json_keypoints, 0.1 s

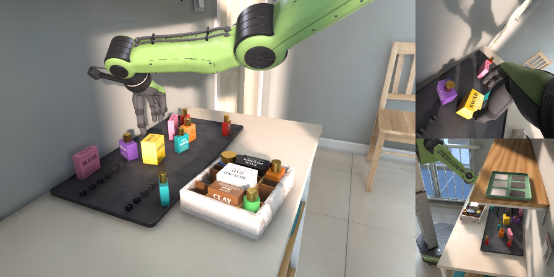R 394 -670 894, -4 -2 -100, -55 -84 3, 69, tips 15 5 124, 24 89 125, 7 90 125, -10 40 66. Base. Camera 467 97 1189, -26 -87 -41, -96 29 -1
{"arm": {"points": [398.2, -668.4, 1013.4, 418.0, -632.8, 892.0, 369.3, -707.6, 895.0], "thumb": [15.4, 4.8, 124.1], "index": [24.2, 88.6, 125.1], "middle": [6.7, 89.5, 125.0], "ring": [-10.0, 40.5, 65.8]}, "base": [0.0, 0.0, 0.000]}

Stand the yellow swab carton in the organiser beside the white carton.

{"arm": {"points": [396.4, -669.4, 997.2, 418.0, -632.6, 876.5, 369.9, -708.0, 878.0], "thumb": [15.4, 4.7, 124.1], "index": [24.2, 88.8, 125.1], "middle": [6.7, 89.7, 125.0], "ring": [-10.0, 40.5, 65.9]}}
